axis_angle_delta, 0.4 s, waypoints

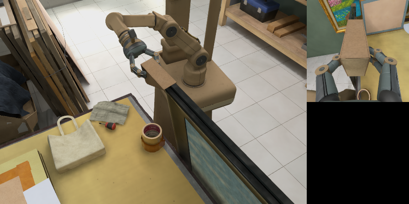R 273 -303 513, 93 19 -32, 16 -98 -13, 40, tips 0 -32 122, 10 22 123, -10 22 123. Camera 892 -524 1066, -64 24 -73, 37 93 -2

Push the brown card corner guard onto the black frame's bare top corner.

position: -0.1 3.6 0.3; rotation: -0.16 -0.90 -0.40 0.9; gripper: 2.5; thumb: 0.0 1.4 -0.3; index: 0.0 -1.1 -0.3; middle: 0.0 -0.9 -0.2
